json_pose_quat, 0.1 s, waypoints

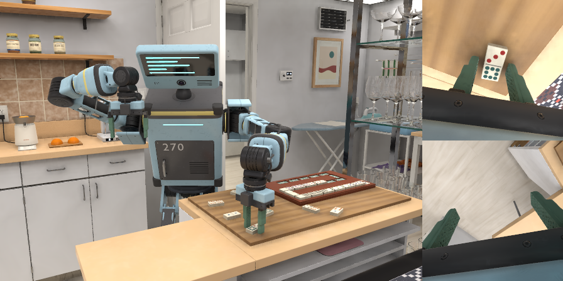R 396 -173 263, 0 0 -100, 0 100 0, 110. L 660 258 28, 0 0 -100, 73 69 0, 43. Base. Camera 1624 155 470, -98 -2 -18, -2 100 -1
{"right": {"position": [0.396, -0.173, 0.263], "rotation": [0.000, 0.000, 1.000, 0.000], "gripper": 0.110}, "left": {"position": [0.660, 0.258, 0.028], "rotation": [0.002, -0.396, -0.918, 0.001], "gripper": 0.043}, "base": [0.000, 0.000, 0.000]}

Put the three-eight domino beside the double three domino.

{"left": {"position": [0.661, 0.259, 0.028], "gripper": 0.015}, "base": [0.001, 0.000, -0.001]}
